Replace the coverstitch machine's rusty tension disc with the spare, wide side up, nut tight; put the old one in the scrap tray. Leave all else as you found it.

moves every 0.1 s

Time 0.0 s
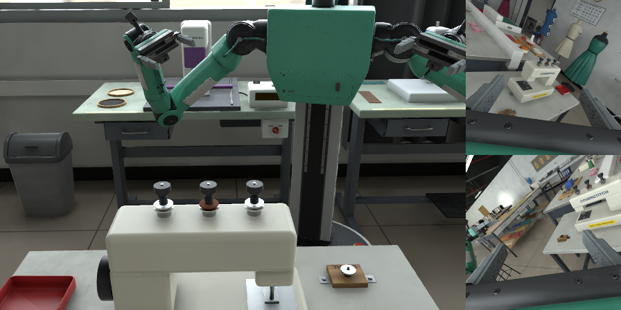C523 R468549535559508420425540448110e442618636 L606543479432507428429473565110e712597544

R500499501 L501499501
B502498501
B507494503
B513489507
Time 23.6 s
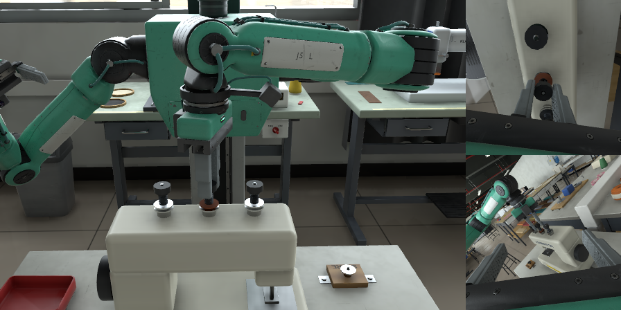C523 R413550428581508442444540427110e357618517 L495576394500600500483500401025e579534435

L501499501500446500500
L501499501500446500500
L501499501500446500500e497495500
L501499501500446500500
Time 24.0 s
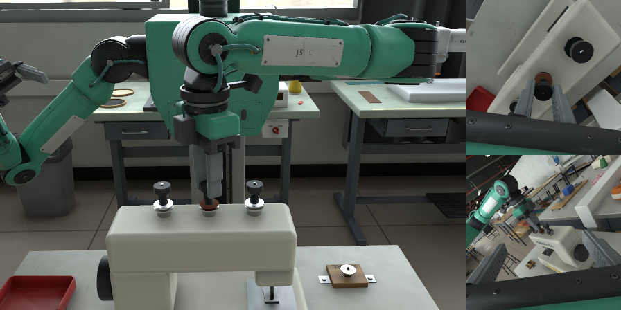C523 R413550428581508442444540427110e358618517 L495576394500600500561500421025e578531435

L501499501500446500500
L501499501500446500500e499494501
L501499501500447500500
L501499501500447500500
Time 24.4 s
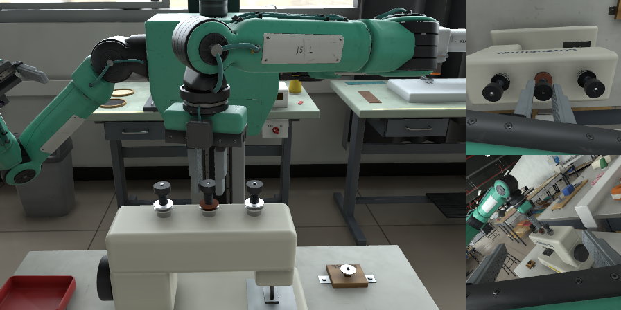C523 R413549428581508442444540427110e358618517 L495576394500600501600500491025e578529436

L501499501500446500500e499493502
L501499501500446500500
L501499501500446500500
L501500501500446500500e499492502
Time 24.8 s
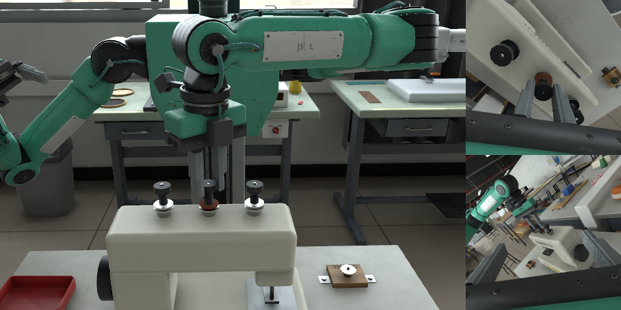C523 R413549428581508442444540427110e357618517 L495576394500600501574499567025e578526436

L501500501499446500500
L501500501500446500500
L501500502500446500500e498491502
L501500502499450500500
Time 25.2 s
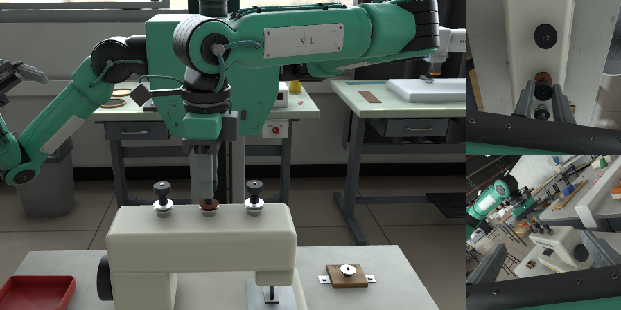C523 R413549428581508442444540427110e357618517 L495576394500600500502500600025e578522438

L501500502500470500500
L501500502500490500500
hold
L501500502500500500500
hold
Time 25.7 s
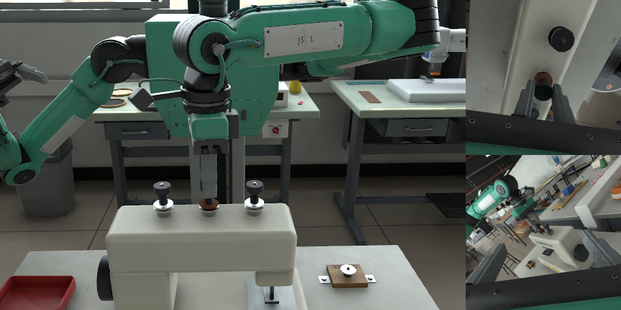C523 R413550428581508442444540427110e357618517 L495576394500600500484500599025e578520438

L501500502500501500510
L501500502500501500508
hold
hold
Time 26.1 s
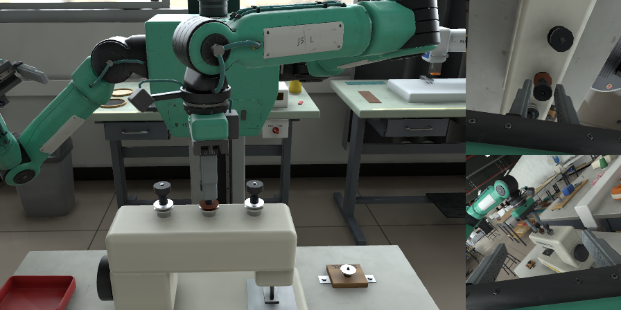C523 R413549428581508442444540427110e357618517 L495577394500600500484500599033e578521438

L501498501500504500500
L501498501500523500500
L501499501500543500500
L502500501500552500500e499509497
